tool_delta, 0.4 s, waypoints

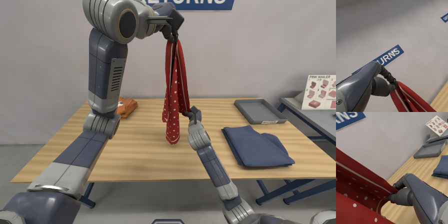R 95 404 480, -53 35 77, 82 0 57, 0, tips 15 43 125, 24 48 125, 6 49 126, -10 42 56, -22 41 51. L 20 54 458, 34 67 66, -30 74 -60, 0, tips 13 -41 124, 23 -43 123, 9 -53 126, -10 -43 56, -22 -42 51. Base. Head 0 40. Camera 1465, 0 65 76, 100 0 0

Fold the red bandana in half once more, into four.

R506508487505494495500t506544474i492479489m497479486r500501500l500500500 L496503500t504480492i497505498m497512494r500500500l500500499 B500500500 E500502
